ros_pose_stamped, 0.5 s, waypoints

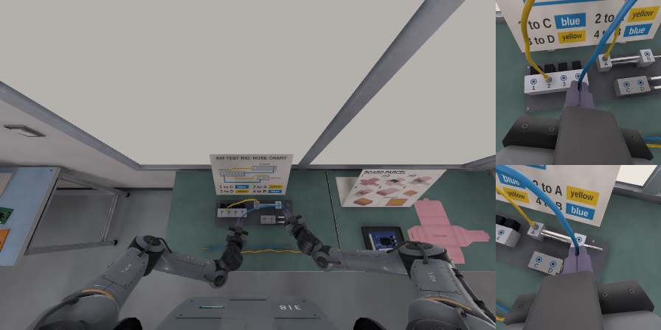R 296 -204 133, 66 24 -71, 43 -90 9, 5. L 251 41 137, 70 -11 -70, -26 -96 -11, 5. Base. Head 0 69. Camera 216 0 1046, 36 0 -93, 0 -100 0
right_pose: {position: {x: 0.2963, y: -0.2036, z: 0.1329}, orientation: {x: -0.898, y: -0.222, z: -0.377, w: 0.040}}
right_gripper: {position: 0.0046}
left_pose: {position: {x: 0.2515, y: 0.0406, z: 0.1369}, orientation: {x: -0.912, y: 0.145, z: -0.385, w: 0.001}}
left_gripper: {position: 0.0046}
base: {forward: 0.0000, left: 0.0000, turn_left: 0.000}
head: {pan: 0.000, tilt: 1.200}

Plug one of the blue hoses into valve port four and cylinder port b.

right_pose: {position: {x: 0.3440, y: -0.1873, z: 0.1029}, orientation: {x: -0.882, y: -0.148, z: -0.442, w: 0.076}}
right_gripper: {position: 0.0000}
left_pose: {position: {x: 0.2972, y: 0.0331, z: 0.1073}, orientation: {x: -0.893, y: 0.063, z: -0.445, w: -0.029}}
left_gripper: {position: 0.0000}
base: {forward: -0.0002, left: 0.0001, turn_left: 0.000}
head: {pan: 0.002, tilt: 1.200}
